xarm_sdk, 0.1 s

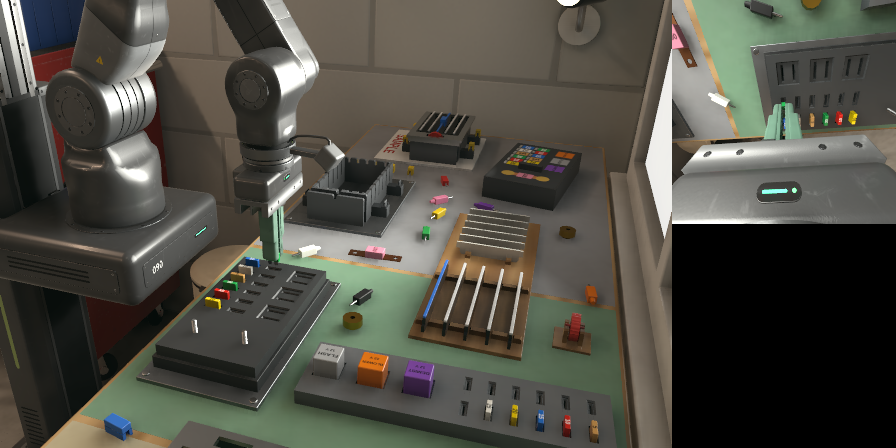R 371 -85 67, 0 0 -100, -1 -100 0, 4. Base. Camera 697 -773 466, -29 85 -43, 95 33 0
arm.set_servo_cartesian([371.4, -85.0, 67.3, -179.8, -0.1, -0.4])
arm.set_gripper_position(28)
base.move(0.0, 0.0, 0.0)

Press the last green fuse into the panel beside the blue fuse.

arm.set_servo_cartesian([371.8, -85.2, 65.0, -179.8, -0.2, -0.4])
arm.set_gripper_position(0)
base.move(0.0, -0.1, 0.0)
